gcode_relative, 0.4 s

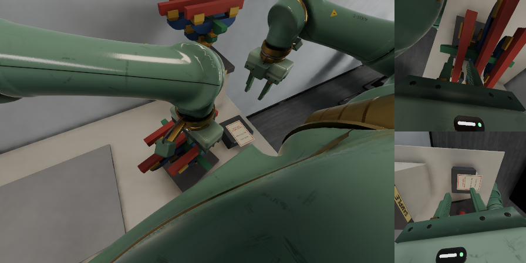R 295 -400 258, 0 0 -100, -99 -15 0, 44. L 247 -124 250, 0 0 -100, 99 14 0, 32. Base. Head -34 59. Camera 117 -39 573, 43 -29 -85, -57 -82 0

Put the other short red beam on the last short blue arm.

T2 G91 G1 X4.0 Y-30.1 Z62.8 A-0.2 B0.0 C0.0 S70.0
